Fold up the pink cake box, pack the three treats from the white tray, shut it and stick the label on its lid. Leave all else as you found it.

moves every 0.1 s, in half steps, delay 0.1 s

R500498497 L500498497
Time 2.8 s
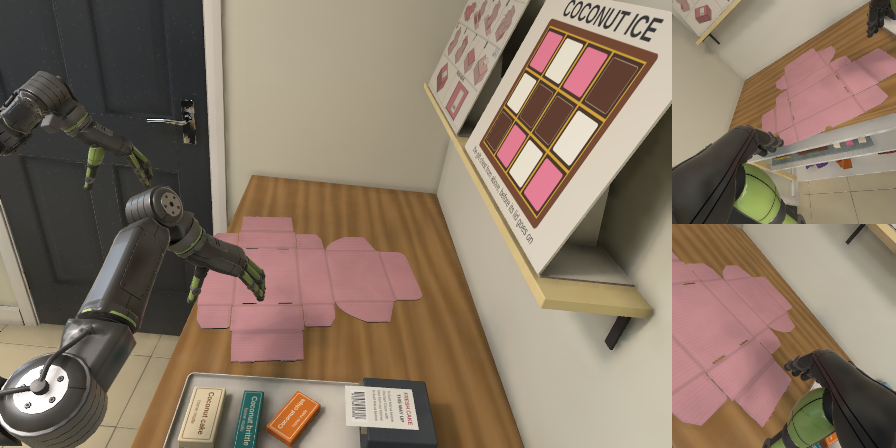C531 R466644413500600499594500534096t515488623i521606624m504606625r487607622l472604602e434619331 L393625475499600499406499465096t515512623i521394624m504394625r487393622l472396602e317614506

E491504
E470513
E447522
E439525
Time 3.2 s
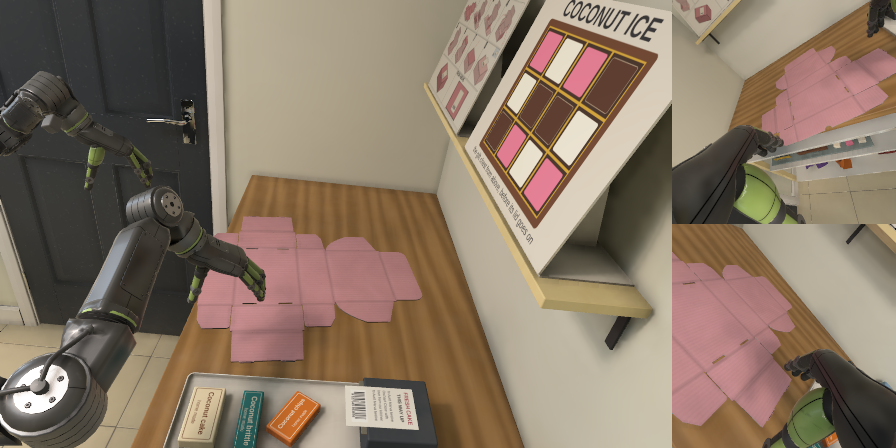C531 R466644413500600499594500534096t515488623i521606624m504606625r487607622l472604602e434619331 L393625475499600499407499465096t515512623i521394624m504394625r487393622l472396602e317614506

E452520
hold
hold
hold
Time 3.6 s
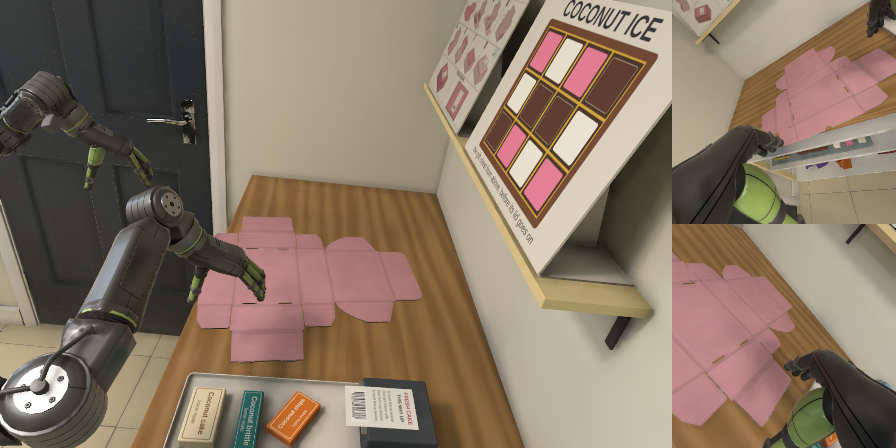C531 R466644413500600499594500534096t515488623i521606624m504606625r487607622l472604602e434619331 L393625475499600499406499465096t515512623i521394624m504394625r487393622l472396602e317614506

hold
hold
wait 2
B503503498
B509510495
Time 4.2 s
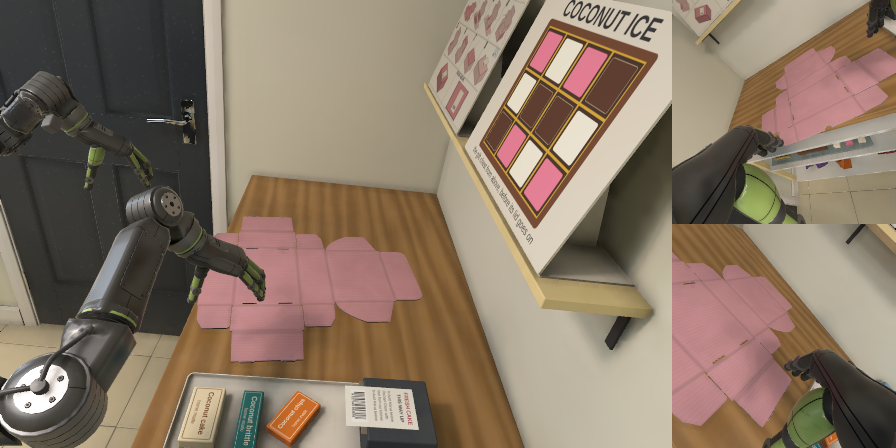C531 R466644413500600499594500534096t515488623i521606624m504606625r487607622l472604602e434619331 L393625475499600499406499465096t515512623i521394624m504394625r487393622l472396602e317614506

B517519490
B525527485
B532534481
B537539479
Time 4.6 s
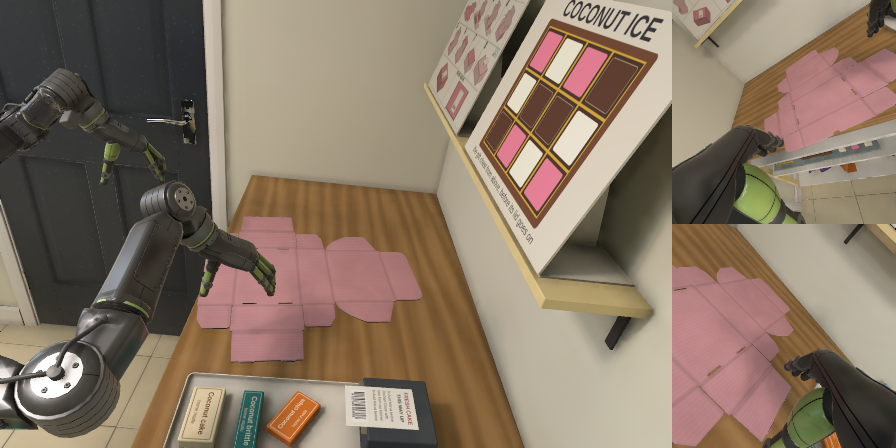C531 R471644418500600500595500531096t515488623i521606624m504606625r487607622l472604602e437619338 L401625483500600499405499468096t515512623i521394624m504394625r487393622l472396602e324614515

B541544476
B544547474
B545548473
B546548474
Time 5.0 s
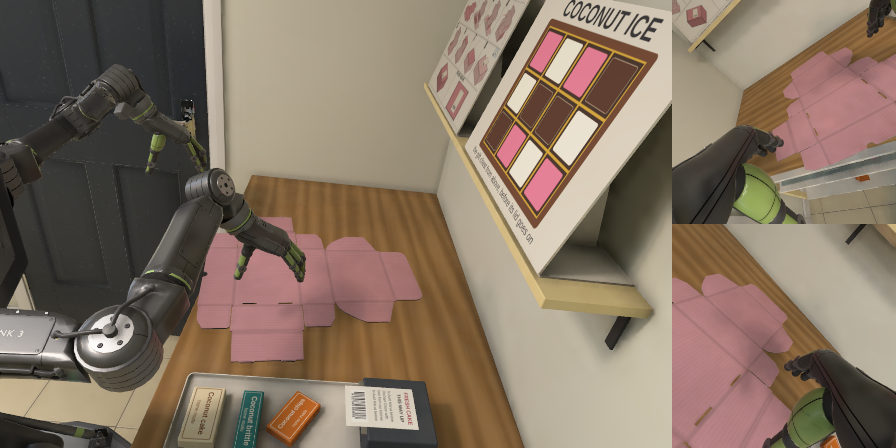C531 R485644433500600499597500524096t515488623i521606624m504606625r487607622l472604602e444619353 L420625503499600499403499475096t515512623i521394624m504394625r487393622l472396602e344614538

B544547474
B541543476
B538540477
B533535481
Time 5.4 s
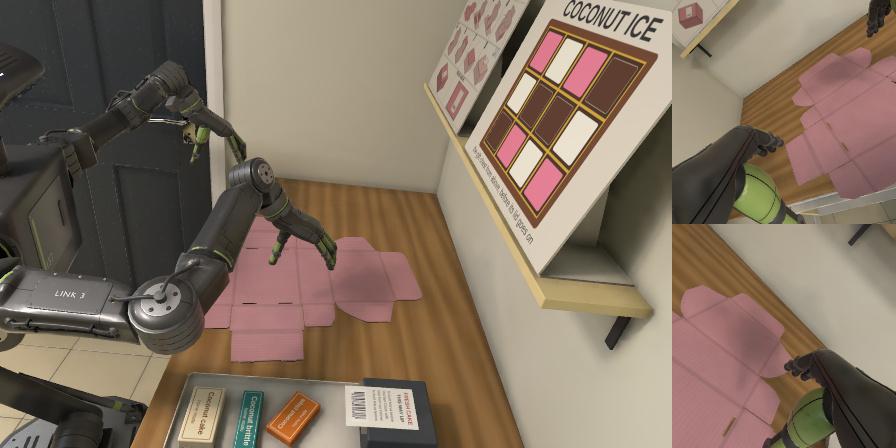C531 R500644445500600499599500517096t515488623i521606624m504606625r487607622l472604602e454619369 L441625520499600499402499482096t515512623i521394624m504394625r487393622l472396602e368614561

L497496495 B526528485
B518520489
B510512493
hold
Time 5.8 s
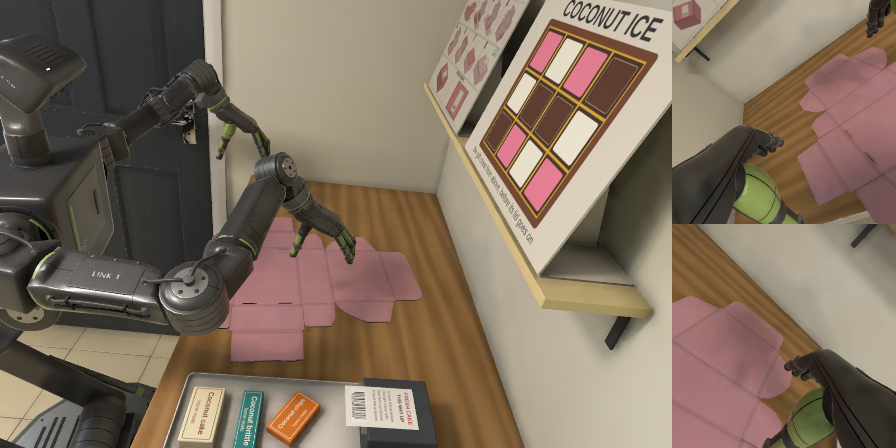C531 R509645452500600499599500513096t515488623i521606624m504606625r487607622l472604602e460619378 L453626529499600499401499486096t515512623i521394624m504394625r487393622l472396602e384613575

R495496495
hold
hold
hold
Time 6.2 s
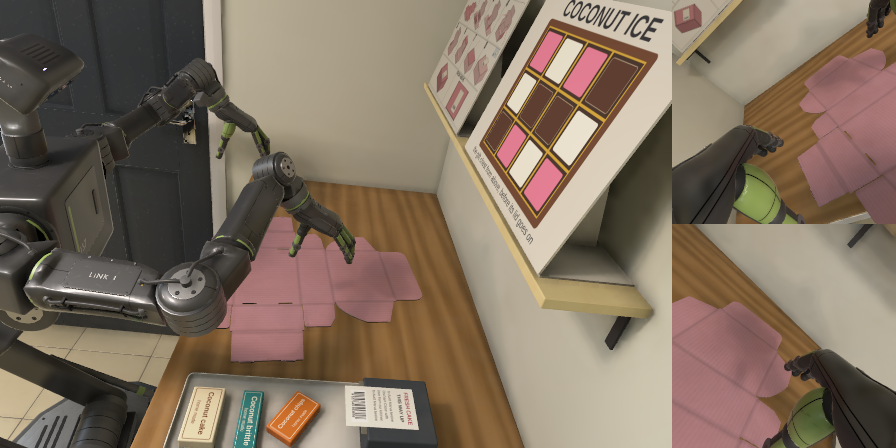C531 R509644451500600500599500512096t515488623i521606624m504606625r487607622l472604602e460619379 L452625528499600499401499487096t515512623i521394624m504394625r487393622l472396602e385613576

hold
hold
hold
hold
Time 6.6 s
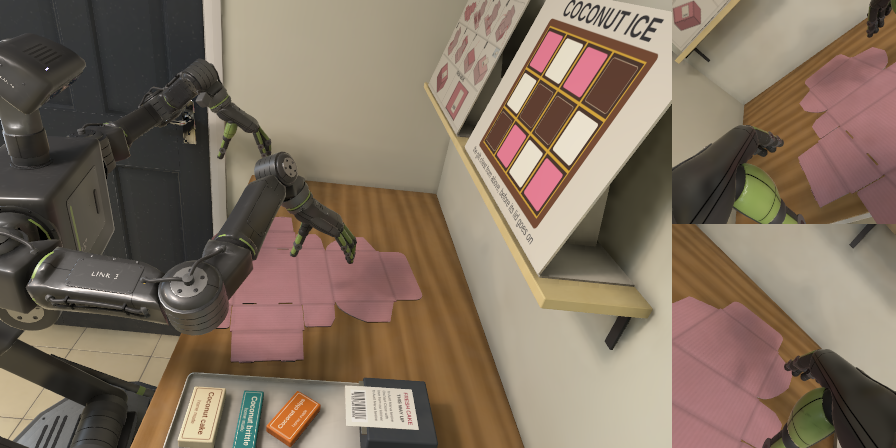C531 R509644452500600499599500512096t515488623i521606624m504606625r487607622l472604602e460619380 L453625529499600499401499487096t515512623i521394624m504394625r487393622l472396602e385614576

R498492498 L498492498
R498480500e500482502 L498480500e500482500
R498462500e500464502 L498464498e498462502
R498448498e500452502 L498450498e500452500
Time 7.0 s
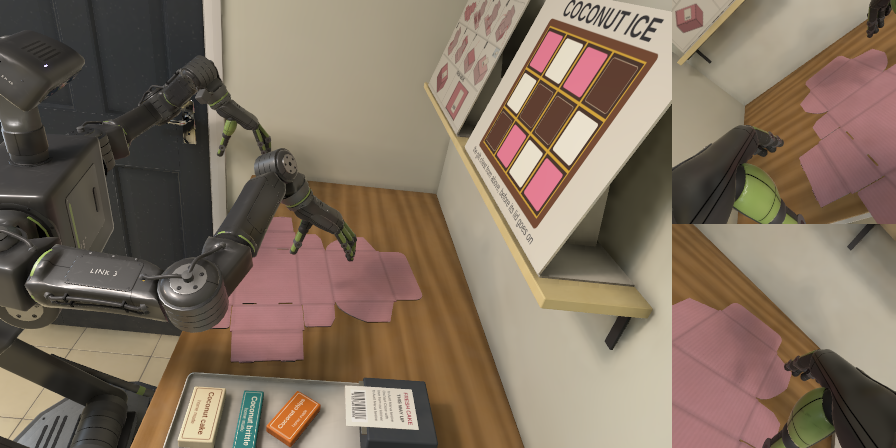C531 R509641452500600499599500512096t515488623i521606624m504606625r487607622l472604602e460618380 L453622529499600499401499487096t515512623i521394624m504394625r487393622l472396602e385612576

R498444498e500448502 L498442498e504452499
R498450498e500454502 L498448498e504458499
R498460498e500464502 L498458498e504464499
R498464498e500466502 L498464498e500466500
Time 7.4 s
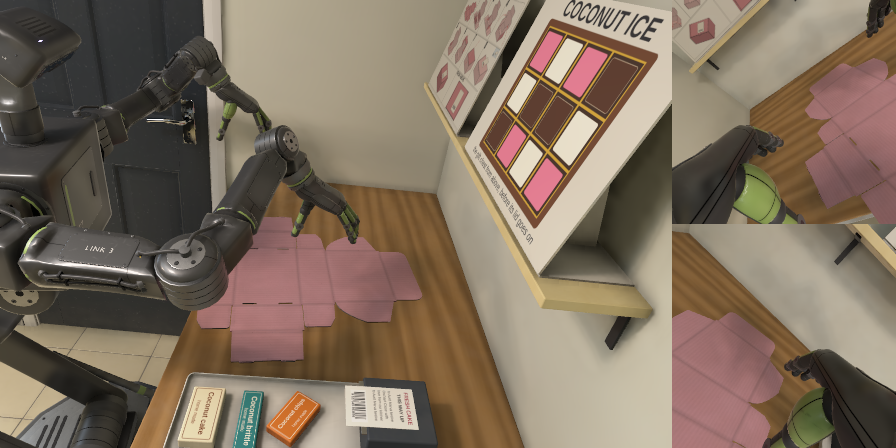C531 R509631452500600499599500512096t515488623i521606624m504606625r487607622l472604602e460607380 L453612529499600499401499487096t515512623i521394624m504394625r487393622l472396602e386602576

R498464498e500466502 L498464498e500466500
R498466498e500468500 L498464498e500466500
R498466498e500466500 L498466498e498464502
R499476496e500472498 L498476498e494468501
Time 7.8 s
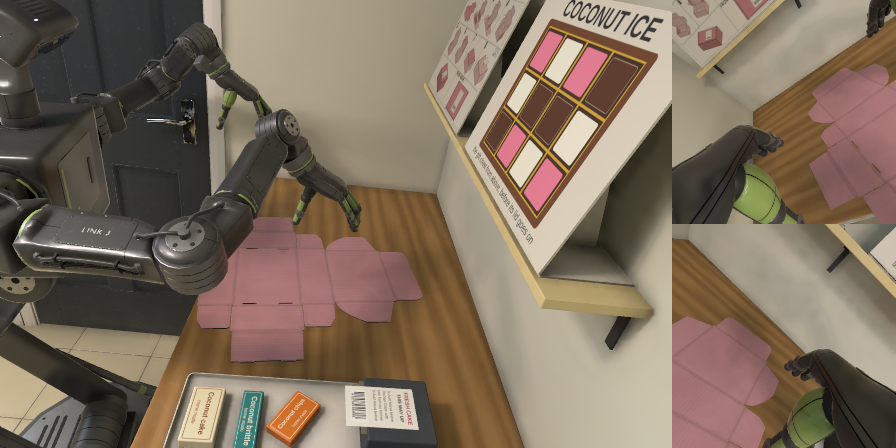C531 R509623452500600499599500512096t515488623i521606624m504606625r487607622l472604602e460600380 L453604529499600499401499487096t515512623i521394624m504394625r487393622l472396602e386595576

hold
R496498498
hold
hold
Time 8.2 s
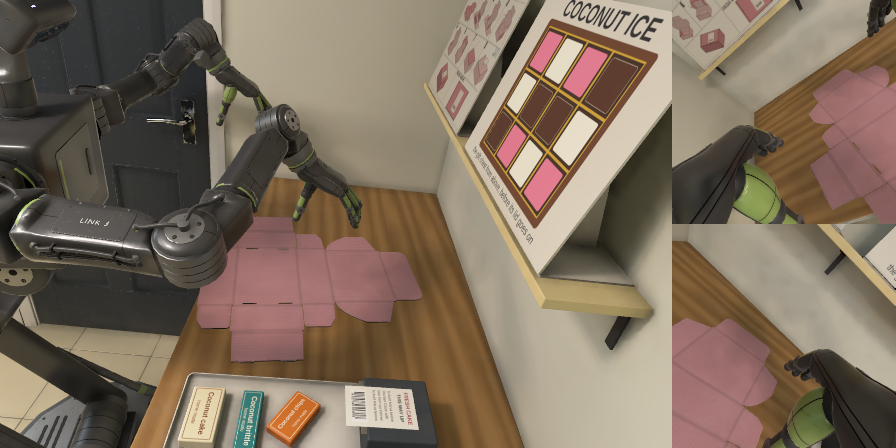C531 R509622452500600499599500512096t515488623i521606624m504606625r487607622l472604602e460596380 L453603529499600499401499487096t515512623i521394624m504394625r487393622l472396602e385591576

hold
hold
Li499500500m500513500r500505501
Li497500500m500539491r500528499l501515506
Li495500500m501556468r501560478l505546502
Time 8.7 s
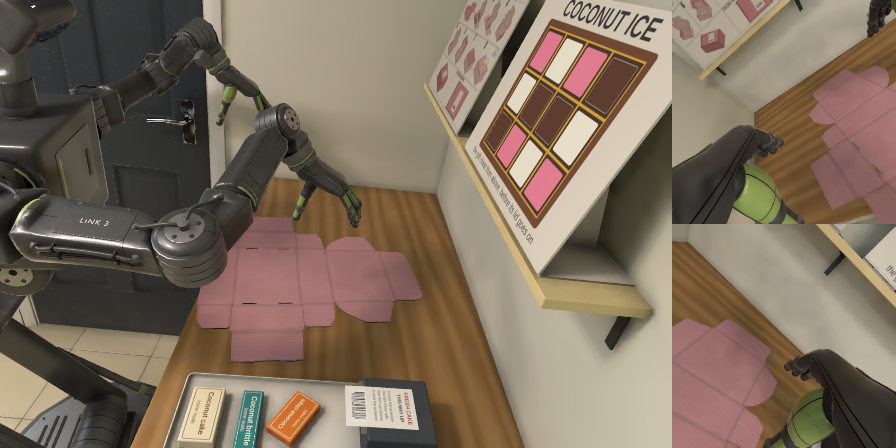C531 R509622452500600499599500512096t515488623i521606624m504606625r487607622l472604602e460596380 L453602529499600499401499487096t515512623i520394624m504403625r488397622l472396603e385591576

Li495500500m502545454r502557452l507562477
Lm502521461r504532448l506545454
Lr502506468l503516461
Lr500500489l500501479
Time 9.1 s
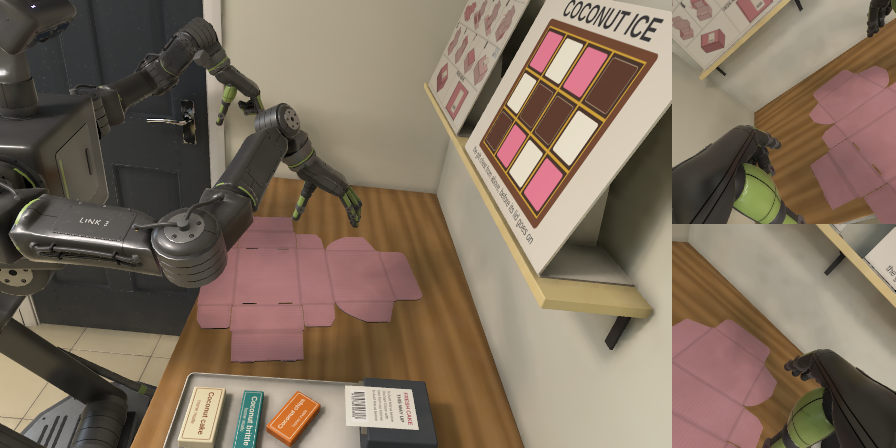C531 R509621452500600499599500512096t515488623i521606624m504606625r487607622l472604602e460596380 L453602529499600499401499487072t515512623i515395624m506456577r490460572l479462572e385591576

Ll501499494
Ll501499497
Rm500499500 Ll501500498
Ri498500500m500485500r500492501l500499501 Ll500500499
Ri496500500m500453485r500462496l502480507
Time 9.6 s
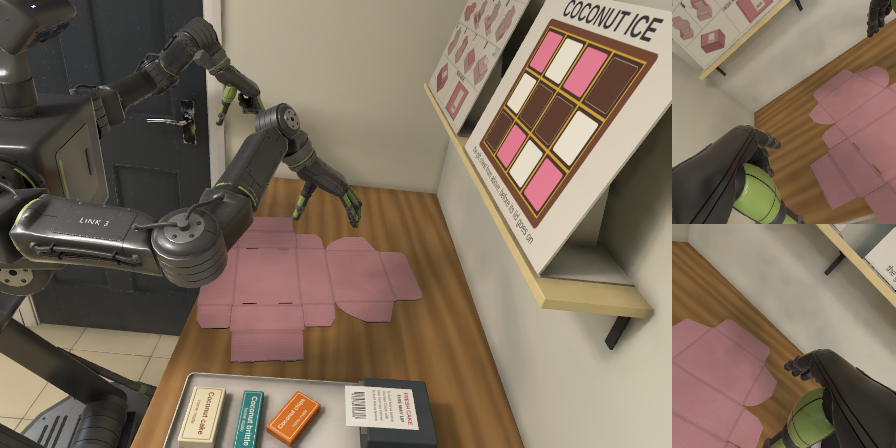C531 R509621452500600499599500512096t515488623i521606624m504606625r487607622l472604602e460596380 L453602529499600499401499487072t515512623i515395624m506457575r490460566l479461560e385591576

Ri495500500m501446465r502438471l505448498
Rm502460454r502448450l507438471
Ri498500500m502484466r503476452l505461452
Rl502488464
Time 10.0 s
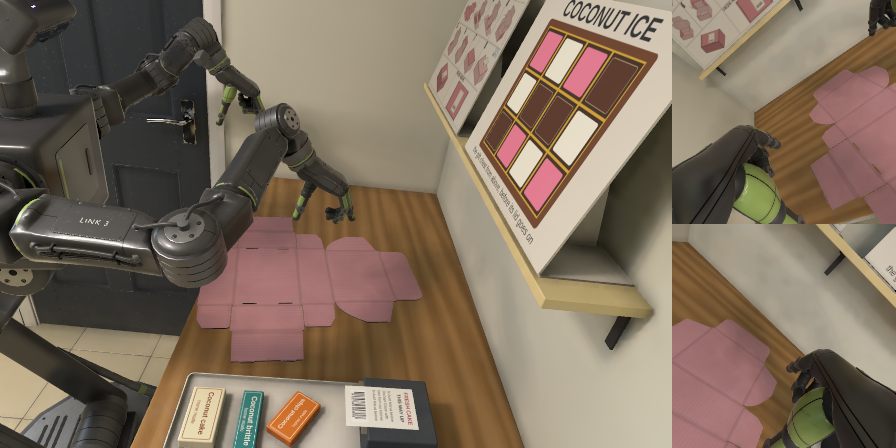C531 R509621452500600499599500512073t515488623i516604624m505548591r489544593l477550598e460596380 L453602529499600499401499487072t515512623i515395624m506457575r490460566l479461560e385591576

Rm501499495l500501484
Rr500500498
Rl500501497
hold
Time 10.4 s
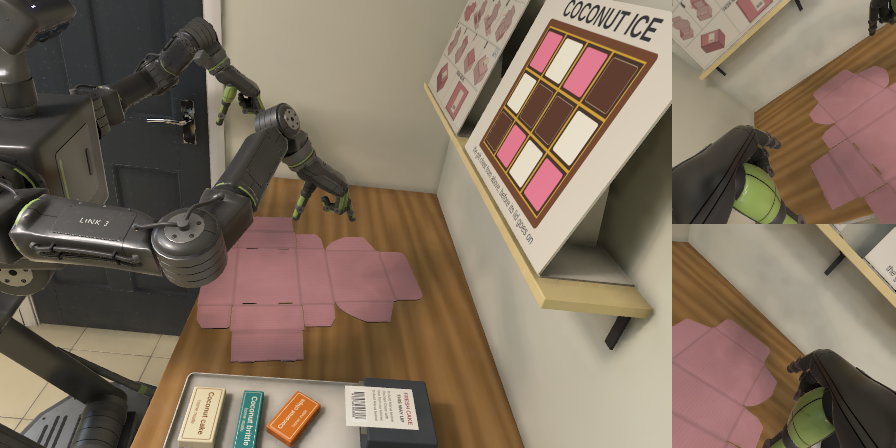C531 R509621452500600499599500512072t515488623i515606624m507544575r490540567l478539561e460596380 L453602529499600499401499487072t515512623i515395624m506457575r490460566l479461560e385591576

Re499480496
Re497456492
Re495448489 L497496496
R498496498e493444491
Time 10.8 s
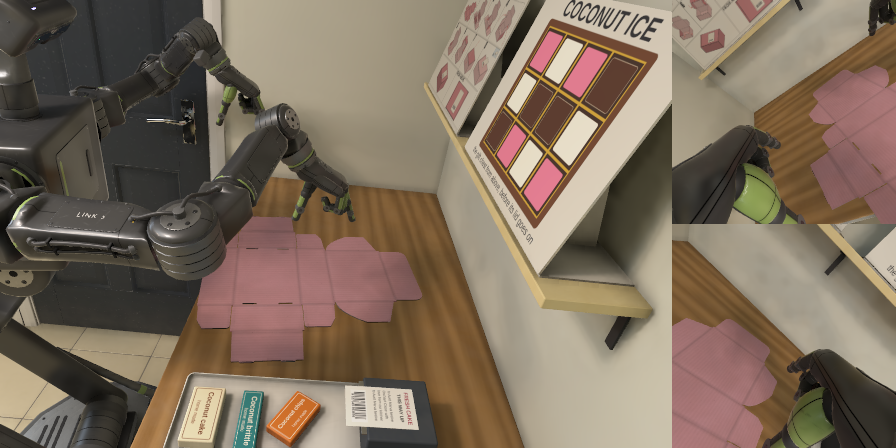C531 R509621452500600499599500512072t515488623i515606624m507544575r490540566l478539560e460592378 L453602529499600499401499487072t515512623i515395624m506457575r490460566l479461560e385591576

Re491446493
Re489446495
R496498498e488444500
R478518517517500512500e493478493 L501506496
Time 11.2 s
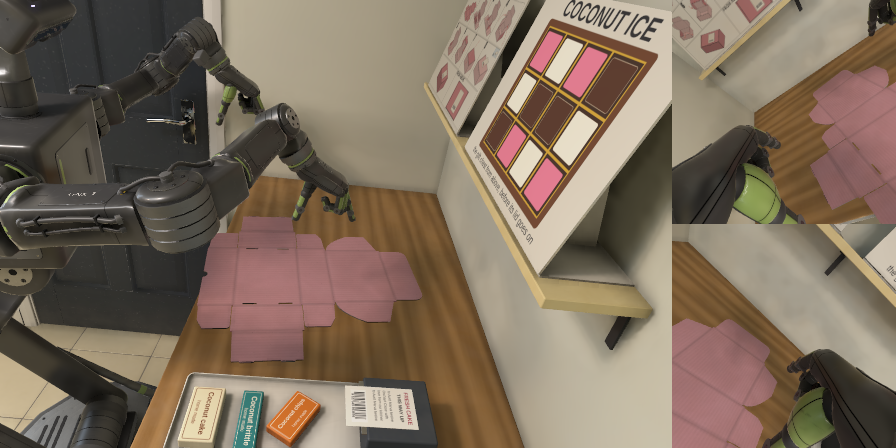C531 R509621452500600499599500512072t515488623i515606624m507544575r490540566l478539560e458580377 L453602529499600499401499487072t515512623i515395624m506457575r490460566l479461560e385591576

R448550548543498528500e504532482 L505520493500502500500
R425562565559500540500e508570469 L509530489500504500500
R415550568563502546500 L512532487
R409530563564508554500 L510532487500502500500
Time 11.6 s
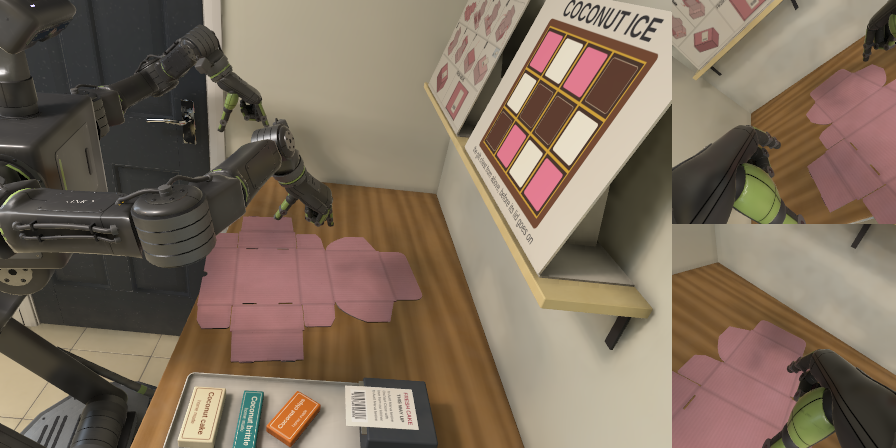C531 R497631464479593530597517515072t515488623i515606624m507544575r490540566l478539560e458584373 L455607528499600499401499488072t515512623i515395624m506457575r490460566l479461560e385592576

R406512561565512561500 L508530487500504498500
R408494555564516567500 L507532489
R418478546562518570500 L509532489500504500500
R429462537557520574500 L510532487
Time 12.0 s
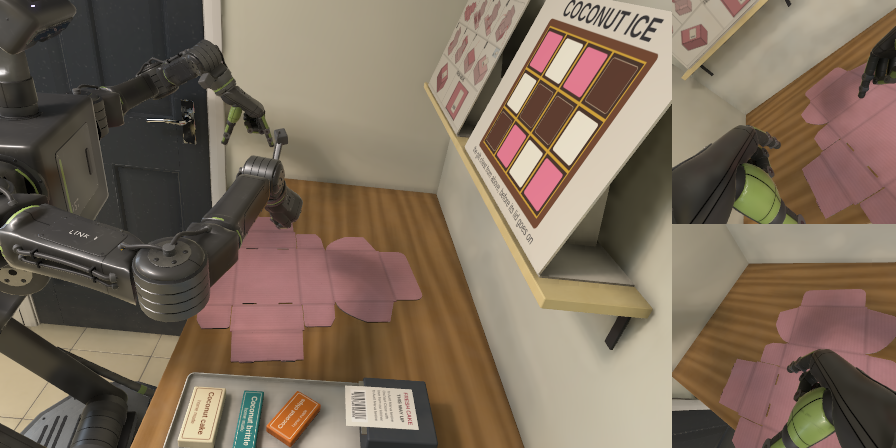C531 R477632478450552569583551522072t515488623i515606624m507544575r490540566l478539560e458601367 L457615526499600499400499490072t515512623i515395624m506457575r490460566l479461560e385594576

R442450529553522577500 L510532487500504500500
R457442519552524585500 L510532487
R471436508551524589500 L509532489502502498500
R488434500547524591500 L509530489502504498500
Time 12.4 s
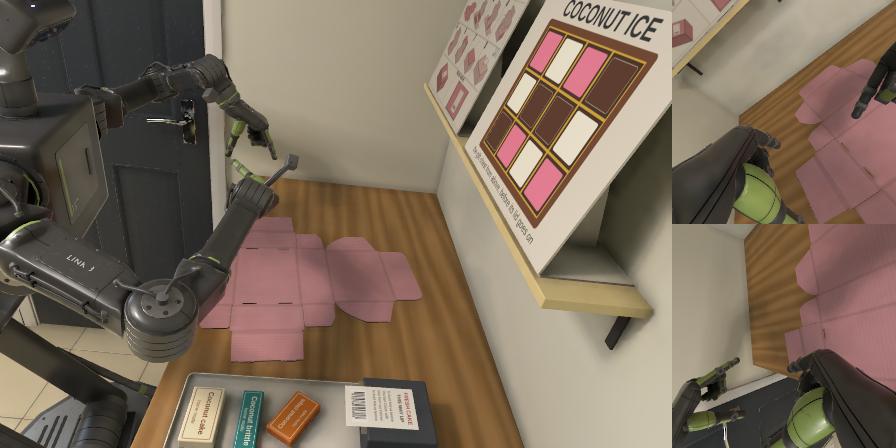C531 R466619485452490587548580536072t515488623i515606624m507544575r490540566l478539560e454616363 L460622524499600499400499493072t515512623i515395624m506457575r490460566l479461560e386596576

R503438494543522590500e479546489 L510530487500504500500
R518444486541522594500 L510532487
R533450480540522596500 L509532489500502500500
R544462473540522596500 L509532489500504498500
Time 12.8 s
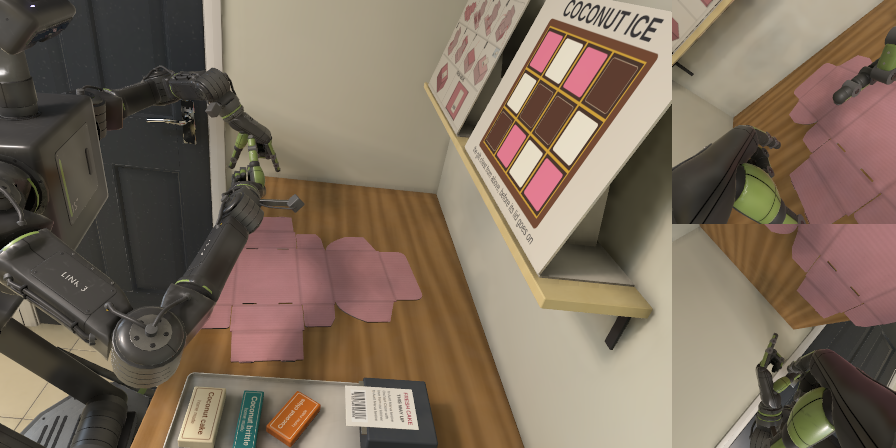C531 R469605484493441581498581559072t515488623i515606624m507544575r490540566l478539560e449626360 L462630522499600500400499495072t515512623i515395624m506457575r490460566l479461560e388599576

R550474470537520593500 L509532489500504498500
R557488467536518595500 L509532489
R563500464538520598500 L510530487500504500500
R566514460536522597500 L510532487
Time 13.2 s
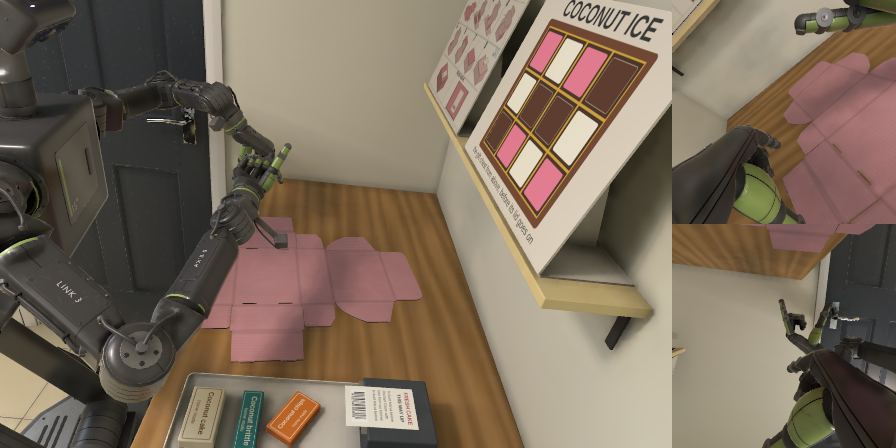C531 R483600477550437559462546580072t515488623i515606624m507544575r490540566l478539560e446631358 L465637520499600500400499497072t515512623i515395624m506457575r490460566l479461560e389601575

R562528459535520593500 L509532489500504498500
R556540459535520589500 L509530489
R550550458535522589500 L510530487500504500500
R543560459535526589500 L510532487
